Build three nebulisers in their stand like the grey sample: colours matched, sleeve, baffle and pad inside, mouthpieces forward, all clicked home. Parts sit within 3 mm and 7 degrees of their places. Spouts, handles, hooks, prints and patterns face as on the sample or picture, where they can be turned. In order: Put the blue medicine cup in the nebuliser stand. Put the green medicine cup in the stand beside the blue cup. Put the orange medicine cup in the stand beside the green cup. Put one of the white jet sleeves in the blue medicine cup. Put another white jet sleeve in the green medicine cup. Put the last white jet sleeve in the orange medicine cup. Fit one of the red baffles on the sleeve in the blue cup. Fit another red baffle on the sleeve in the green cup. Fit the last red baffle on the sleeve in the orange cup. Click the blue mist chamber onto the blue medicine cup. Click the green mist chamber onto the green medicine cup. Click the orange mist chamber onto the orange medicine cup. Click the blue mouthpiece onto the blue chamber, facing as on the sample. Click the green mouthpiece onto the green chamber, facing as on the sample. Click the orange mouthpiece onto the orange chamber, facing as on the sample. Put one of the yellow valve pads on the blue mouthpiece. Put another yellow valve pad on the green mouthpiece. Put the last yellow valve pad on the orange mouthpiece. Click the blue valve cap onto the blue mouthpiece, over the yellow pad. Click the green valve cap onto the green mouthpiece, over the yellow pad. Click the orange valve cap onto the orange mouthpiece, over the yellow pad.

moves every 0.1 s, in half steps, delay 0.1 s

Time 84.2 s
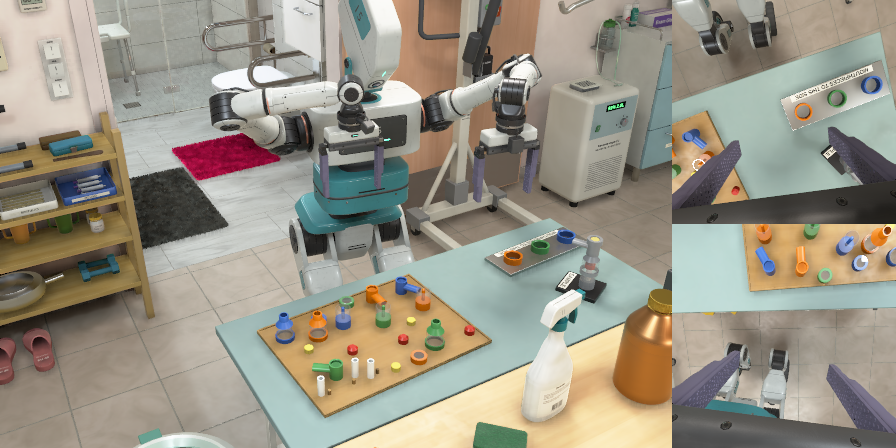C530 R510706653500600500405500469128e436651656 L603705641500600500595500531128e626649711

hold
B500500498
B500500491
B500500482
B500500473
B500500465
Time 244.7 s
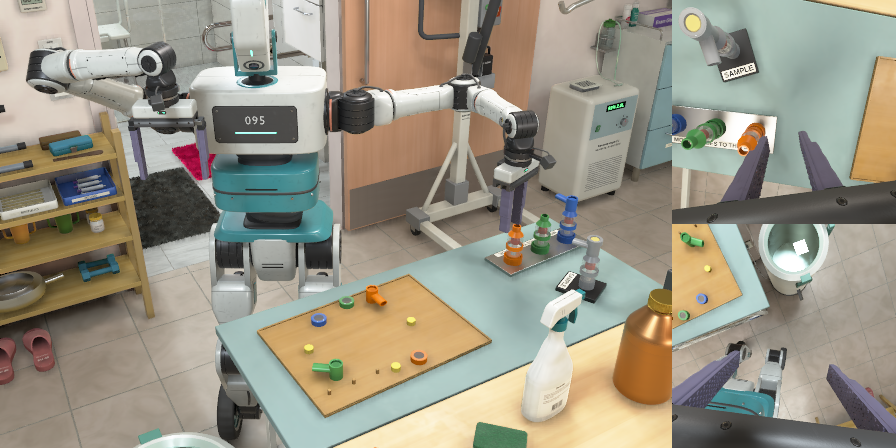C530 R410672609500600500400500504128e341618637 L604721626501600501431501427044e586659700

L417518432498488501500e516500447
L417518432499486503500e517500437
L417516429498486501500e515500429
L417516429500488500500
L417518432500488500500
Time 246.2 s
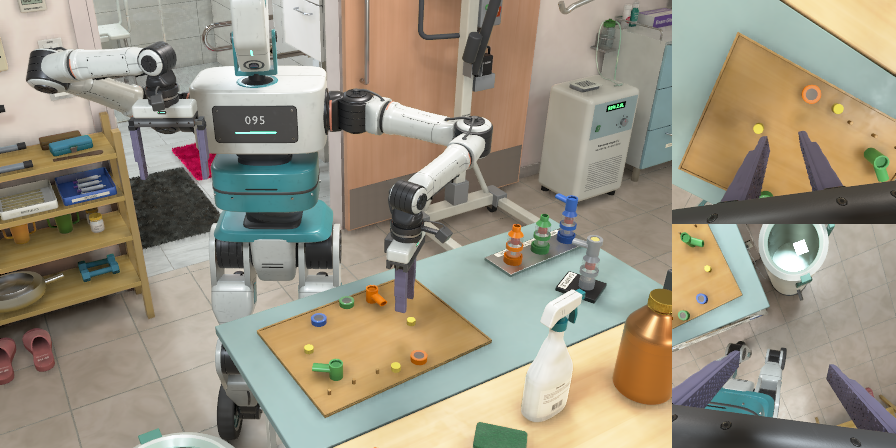C530 R410672609500600500400500504128e341618637 L534735568500600501462501408044e580661631

L419516431498488501500
L416516430497488499500
L416518430497488499500
L420518432498488501500
L428514439498488501500
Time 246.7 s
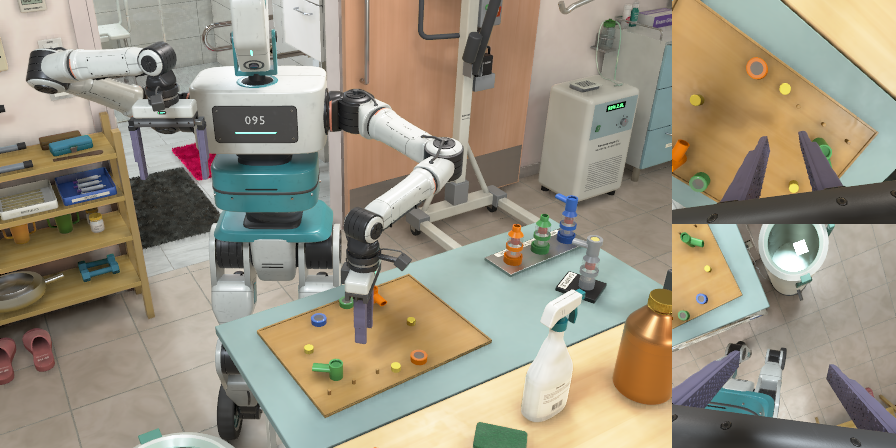C530 R410672609500600500400500504128e341618637 L511740549500600501474501403044e560665609

L439512448500488500500
L458508463499488498500
L474506478497488499500
L491502489
L499500498498498501500
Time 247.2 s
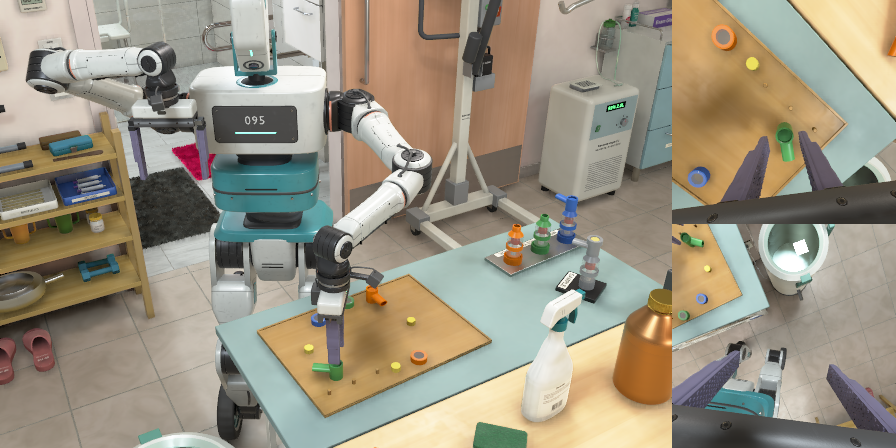C530 R410672609500600500400500504128e341618637 L498743539500600501485501401044e542667599

hold
hold
L502516499
L502534499
L500546500
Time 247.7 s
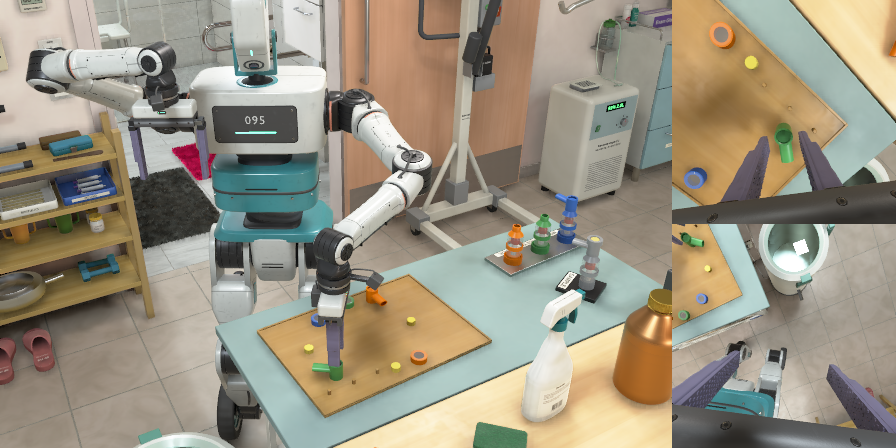C530 R410672609500600500400500504128e341618637 L498745539500600500485500401044e542668599

L500546500
L500536500
L500520500
L500508500
L500502500
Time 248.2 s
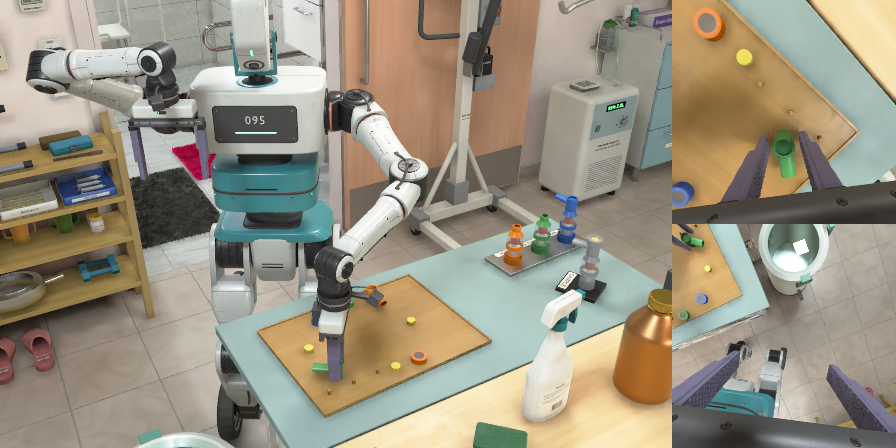C530 R410672609500600500400500504128e341618637 L498754539500600500485500401044e540673599

hold
hold
L500500500500500500475
hold
hold
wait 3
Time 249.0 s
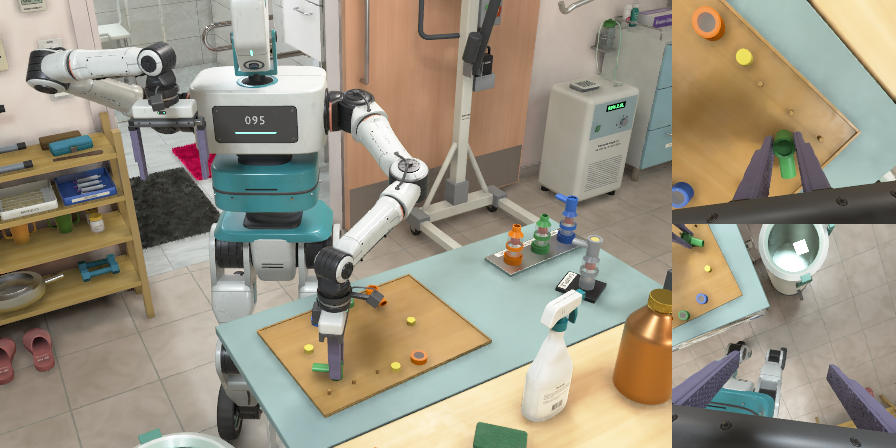C530 R410672609500600500400500504128e341618637 L498754539500600500485500401029e540673600

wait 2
L502480499
L505460504e515472502
L526442522500506500500
L547436541500510500500
L566450556501512502500
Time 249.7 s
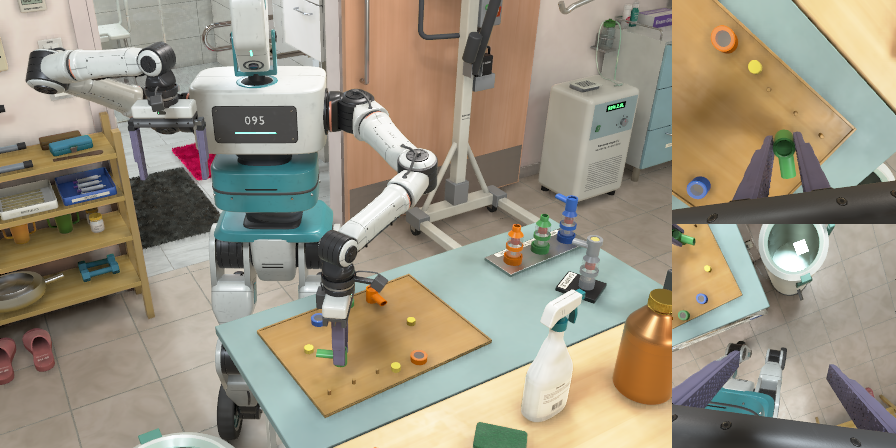C530 R410672609500600500400500504128e341618637 L502745542500600499482499402029e545668601

L576468568503514501500
L581478572503514501500
L583482571502514499500
L583484571502514499500
L581484572503512501500
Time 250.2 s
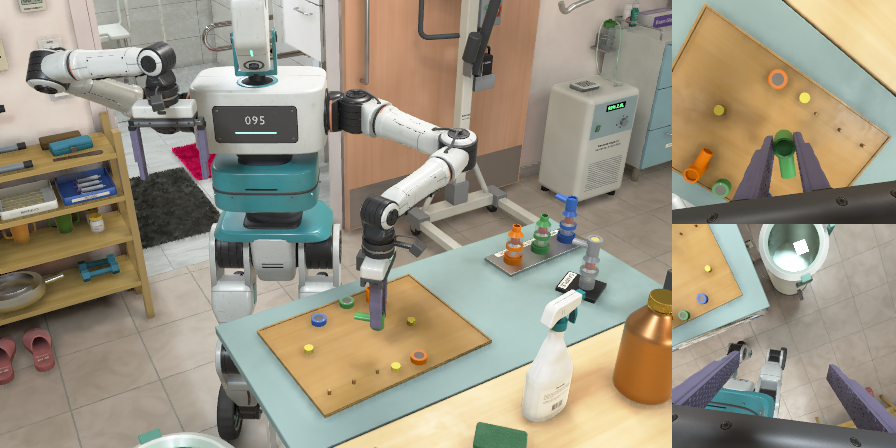C530 R410672609500600500400500504128e341618637 L523736560500600499470499405029e569663617

L581484572503512501500
L581484569502514499500
L581484569502514499500
L581484569502514499500
L580484570502512499500
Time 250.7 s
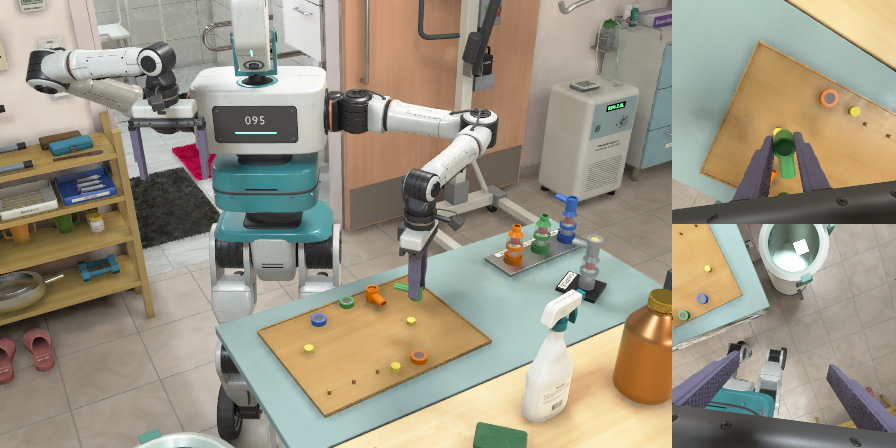C530 R410672609500600500400500504128e341618637 L546732580500600499458499409029e585661641

L580484570502512499500
L581484569502514499500
L581484569503514501500
L580484570501512502500
L580484570500512500500e498500591
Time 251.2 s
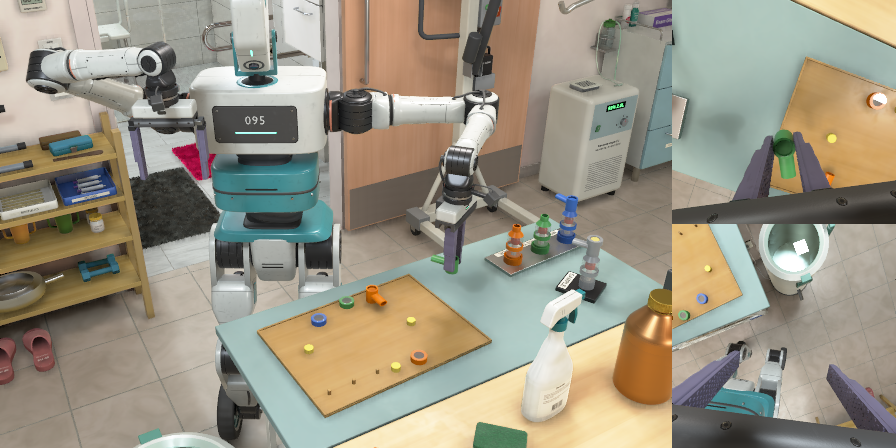C530 R410672609500600500400500504128e341618637 L569727599499600500446500416029e591659668

L580484570501514497500e493504582
L581484569502514499500e487504577
L581484569502514499500e484502572
L581484569500514500500e481502564
L581482569502512499500e482500558
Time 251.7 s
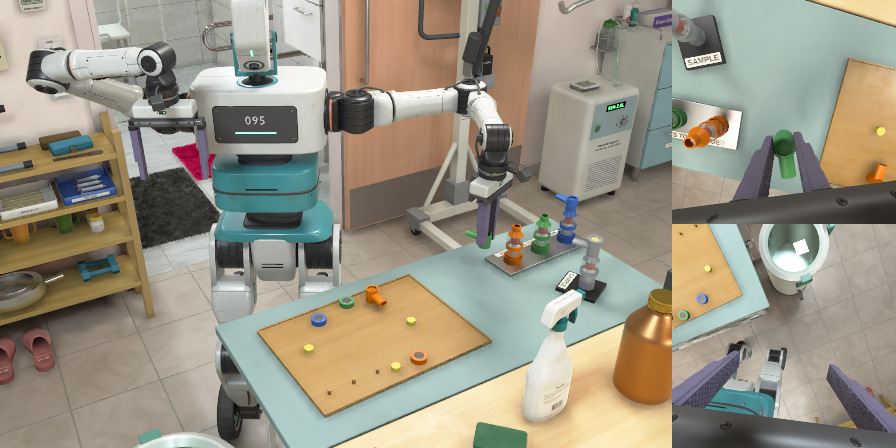C530 R410672609500600500400500504128e341618637 L592723619500600500436499423029e588659692

L581482569502512499500e482500549
L580484570502514499500e483500541
L581484569499514498500e485498536
L581484569501514497500e487498527
L580484570502514499500e491498520
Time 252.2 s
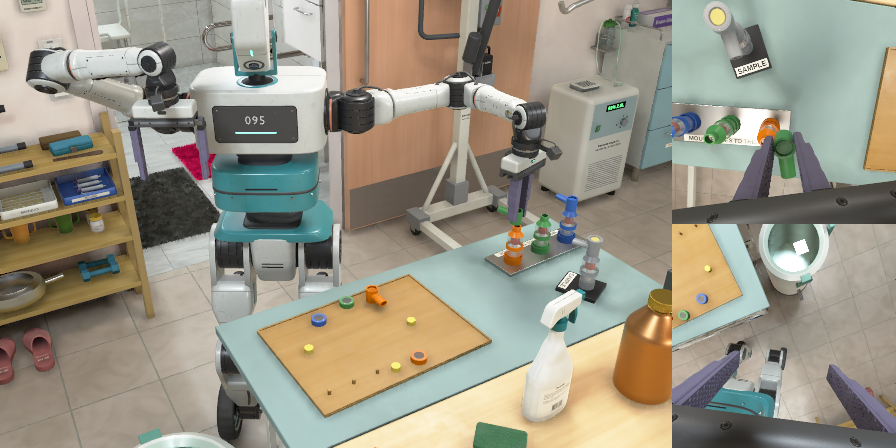C530 R410672609500600500400500504128e341618637 L615718638499600499427499432029e583659705

L581488569502514499500
L580496568502514499500
L567516557501514497500
L550532542501514497500
L527534523501512497500
